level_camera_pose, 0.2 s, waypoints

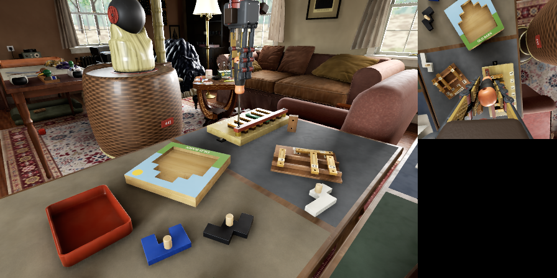R 89 111 700, 1 100 0, -58 0 81, 35. Camera 348, -1 43 90, 100 1 0
R522528425501600500442500581035

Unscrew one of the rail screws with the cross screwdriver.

R522529425501600499409501541026
